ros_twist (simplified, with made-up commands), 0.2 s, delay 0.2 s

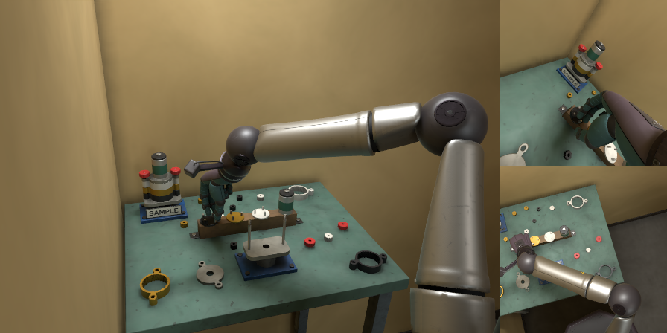R 612 107 81, 0 0 -100, 100 7 -1, 15, tips 15 32 124, 24 62 125, 6 62 125, -10 40 65, -22 39 58. Base. Camera -135 406 585, 80 -42 -43, -45 -89 2

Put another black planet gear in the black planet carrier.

twist: {linear: {x: -0.047, y: -0.040, z: -0.075}, angular: {x: 0.02, y: -0.01, z: 0.62}}
gripper: {position: 0.016}
thumb: {thumb_x: 0.000, thumb_y: 0.000, thumb_z: 0.000}
index: {index_x: 0.000, index_y: 0.000, index_z: 0.000}
middle: {middle_x: 0.000, middle_y: 0.000, middle_z: 0.000}
ring: {ring_x: 0.000, ring_y: 0.000, ring_z: 0.000}
little: {little_x: 0.000, little_y: 0.000, little_z: 0.000}
cmd_vel: {linear: {x: 0.000, y: 0.000}, angular: {z: 0.00}}
